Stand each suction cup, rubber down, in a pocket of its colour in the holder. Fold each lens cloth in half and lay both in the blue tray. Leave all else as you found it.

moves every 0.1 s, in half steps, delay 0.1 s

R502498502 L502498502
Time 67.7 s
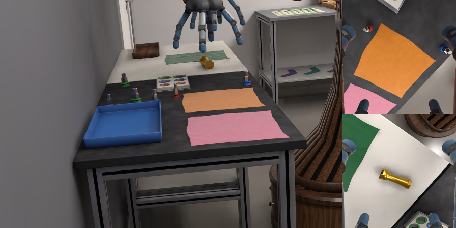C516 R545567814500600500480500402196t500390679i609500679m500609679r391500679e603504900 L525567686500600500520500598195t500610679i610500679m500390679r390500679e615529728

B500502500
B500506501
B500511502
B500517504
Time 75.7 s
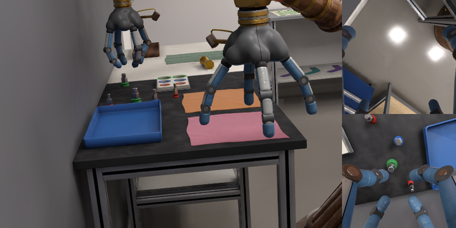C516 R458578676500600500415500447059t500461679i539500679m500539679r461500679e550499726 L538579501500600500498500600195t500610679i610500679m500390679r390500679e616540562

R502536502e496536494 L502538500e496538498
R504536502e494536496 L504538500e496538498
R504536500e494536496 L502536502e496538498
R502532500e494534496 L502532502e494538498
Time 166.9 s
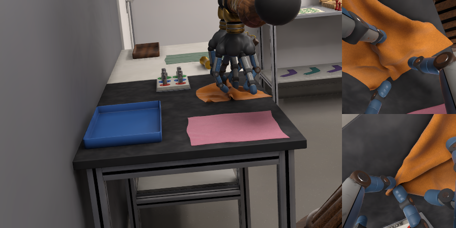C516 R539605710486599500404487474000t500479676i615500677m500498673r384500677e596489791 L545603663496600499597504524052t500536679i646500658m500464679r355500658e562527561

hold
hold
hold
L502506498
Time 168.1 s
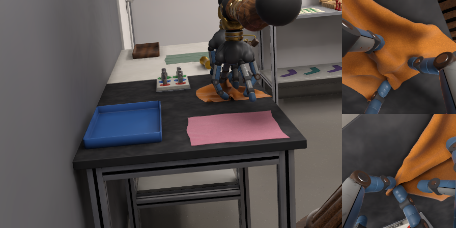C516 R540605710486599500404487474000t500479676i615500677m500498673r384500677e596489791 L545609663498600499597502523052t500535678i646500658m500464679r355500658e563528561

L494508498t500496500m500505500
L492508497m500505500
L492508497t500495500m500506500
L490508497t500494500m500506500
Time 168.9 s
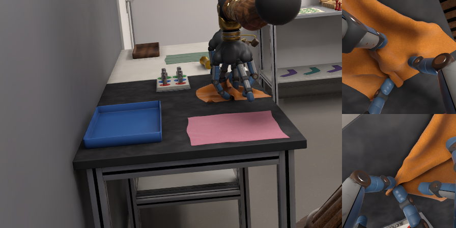C516 R540605710486599500404487474000t500479676i615500677m500498673r384500677e596489791 L544608664500600500597500523040t500535681i646500658m500475679r355500658e562528562

Lt500491498m500505500
Lt500491498m500505500
Lt500492499m500506500
Lt500493499m501506500
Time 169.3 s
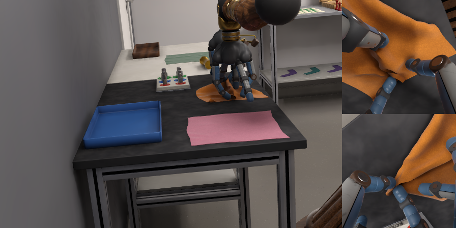C516 R540605710486599500404487474000t500479676i615500677m500498673r384500677e596489791 L543608664499600500597501523030t500529680i646500658m499480679r355500658e562528562

Lt500493499m501506500
L498510496t500492499m501502499
Lt500493499
Lt500494499
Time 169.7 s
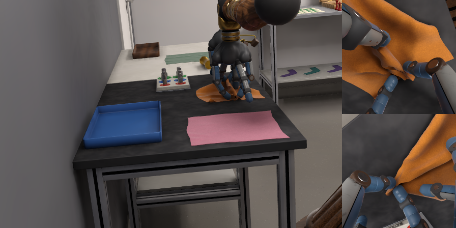C516 R539605710486599500404487474000t500479676i615500677m500498673r384500677e596489791 L543608663498600500597502523021t500523680i646500658m500482679r355500658e562528562

Lt500494499
Lt500493499
Lt500493499
Lt500493499
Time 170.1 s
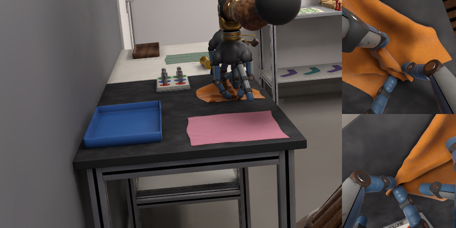C516 R540605710486599500404487474000t500479676i615500677m500498673r384500677e596489791 L544608664499600500597502523019t500519680i646500658m500481679r355500658e562528562

Lt500492499
Lt500492499
Lt500491498
Lt500490498
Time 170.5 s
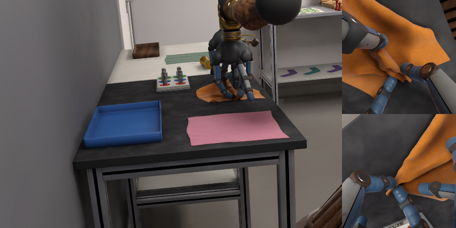C516 R540605710486599500404487474000t500479676i615500677m500498673r384500677e596489791 L544608664499600500597501523015t500516682i646500658m500482679r355500658e562528562

Lt500489497
Lt500491498
Lt500490499
Lt500491498m500504498
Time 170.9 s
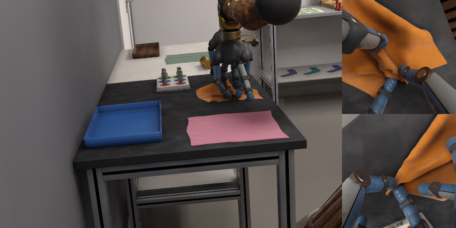C516 R540605710486599500404487474000t500479676i615500677m500498673r384500677e596489791 L544608664499600500597501523007t500508681i646500658m500482679r355500658e562528562

Lt500491494i498500502m500511495r504500503
Lt500487490i494500505m500516492r508500506
Li490500508m500514493r508500506
Lt500487492r508500506
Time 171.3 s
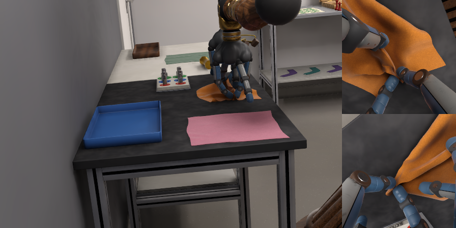C516 R540605710486599500404487474000t500479676i615500677m500498673r384500677e596489791 L543608664499600500597501523000t500507680i640500663m500488677r361500663e562528562

Li492500506r508500506
Li492500506r508500505
Li492500505r508500505
L496508494i493500505r508500505
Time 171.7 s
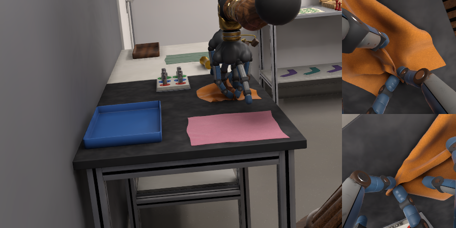C516 R540605710486599500404487474000t500479676i615500677m500498673r384500677e596489791 L543608664498600500597502523000t500508680i630500670m500488677r371500669e562528562

R500494498 L496502494i495500503r507500504
R502486498 L496492496i496500502r507500504
R502478498 L500478496i500500499r507500504
R502472498e494482506 L504462498i498500501r506500503
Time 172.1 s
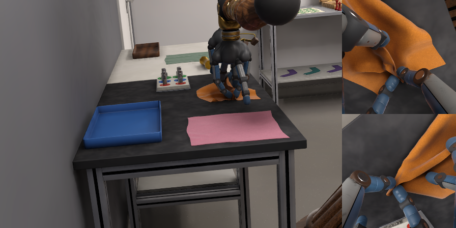C516 R539602710486599500404487474000t500479676i615500677m500498673r384500677e596488791 L543606663498600499597502524000t500507680i624500673m500488677r379500674e562528561

R504462498e491476507 L504448498500500502500i496500502r505500503e482484499
R504450498e495470510 L504436496i494500503e478482496
R502434498e495462514 L504422494500500504500i496500502r502500501e480482497
R500422496e493456514 L505412492499498508500i497500501e480480497
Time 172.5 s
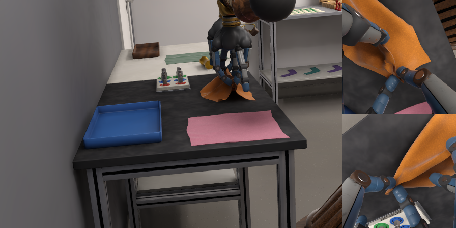C516 R540591710486599500404486474000t500479676i615500677m500498673r384500677e595481794 L543592663496600499597504523000t500507680i620500675m500488677r384500677e559524559

R496418494e489454511 L503408488499498508500i497500501e478476494
R491420485e480458505 L495414480499498508500i497500501e479476490
R476434466e457476491 L481432462499498508500i497500501e484478473
R462454449e436496473 L464454445500498506500e489478457
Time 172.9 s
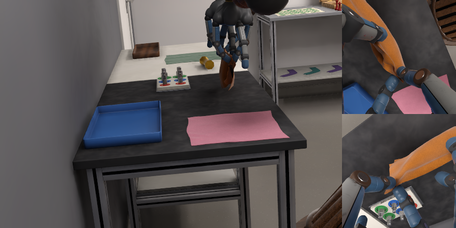C516 R537574706486599499405486474000t500479676i615500677m500498673r384500677e591472795 L541574658488599500596511525000t500507680i617500677m500488677r385500677e555519555

R451478436e425512460 L453478434500498504500e498482446
R447494432e423522452 L449494430500498504500e502482442
R447500432e426524448 L447500430e506482442
R447502434e430522445 L447500432e506482446
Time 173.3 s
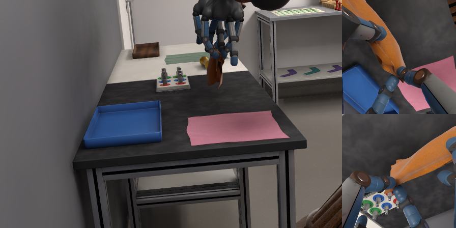C516 R525572692487599500404487474000t500479676i615500677m500498673r384500677e574476785 L529571643486599500596514526000t500507680i615500677m500488677r385500677e556516541

R447502434e432520443 L449500434e508482448
R447500434e436516441 L449502432e508482450
R447500432e438516439 L447502432e509480453
R447500430e440514437 L447500432e509482457
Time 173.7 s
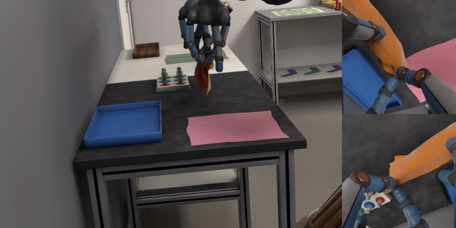C516 R512572678487599500404487474000t500479676i615500677m500498673r384500677e559480772 L517572629486599500596514526000t500507680i615500677m500488677r385500677e558512530

R447500432e445512436 L447500432500498500500e509482459
R447500434500498502500e449510434 L447500432e509480461
R447500434e451508432 L447500432e509480465
R449500434e453506430 L447500432e508482467
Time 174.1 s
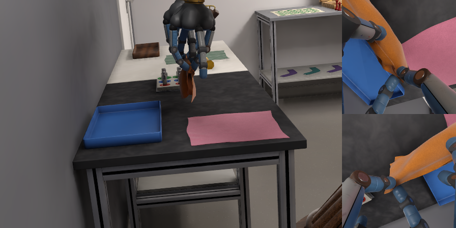C516 R500573662487599500405487473000t500479676i615500677m500498673r384500677e547482757 L505572614486599500595513527000t500507680i615500677m500488677r385500677e560507520

R447502434e457506431 L447500434e506482470
R447500434e459504429 L447500434e506482472
R447500434e461502427 L447500434e504482476
R447500436e465502427 L449500434e504482478
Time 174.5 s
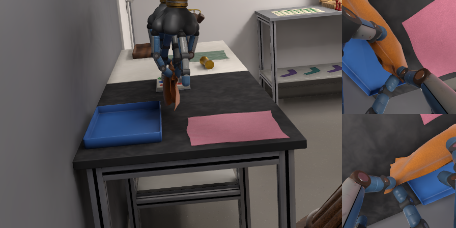C516 R487574647487599500405488473000t500479676i615500677m500498673r384500677e538482741 L492573599486599500595513527000t500507680i615500677m500488677r385500677e562503514

R452500440e471502430 L454500440e501484484
R460500449e476500438 L460500449e499486488
R469498464 L469498462
R480498476 L480498474
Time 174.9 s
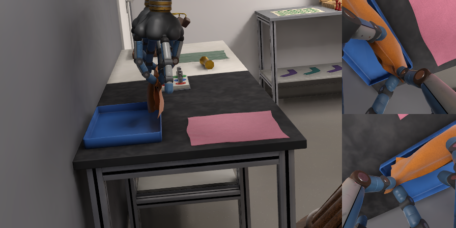C516 R478574636487599500405488473000t500479676i615500677m500498673r384500677e532482727 L483573587487599500595513527000t500507680i615500677m500488677r385500677e563500510

hold
R500498500 L500498500
hold
hold
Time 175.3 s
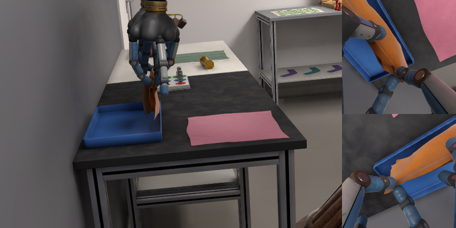C516 R476574634486599500405487473000t500479676i615500677m500498673r384500677e532482726 L481573585486599500595513527000t500507680i615500677m500488677r385500677e563500510

R504498502500500502500
hold
L504498502
L504498504
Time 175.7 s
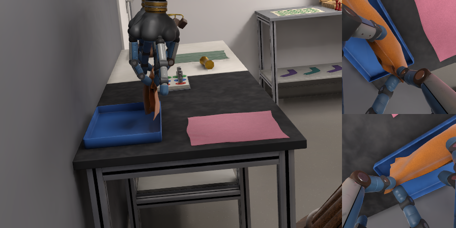C516 R476574634486599500405486473000t500479676i615500677m500498673r384500677e532482726 L481573585486599500595513527000t500507680i615500677m500488677r385500677e563500510

hold
hold
hold
hold
hold
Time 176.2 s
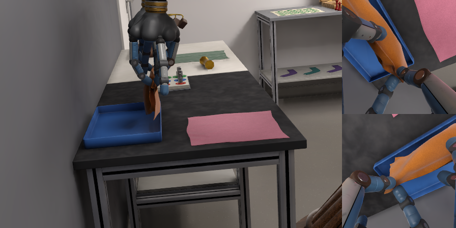C516 R476574634486599500405486473000t500479676i615500677m500498673r384500677e532482726 L481573586486599500595513527000t500507680i615500677m500488677r385500677e563500510

hold
hold
hold
hold
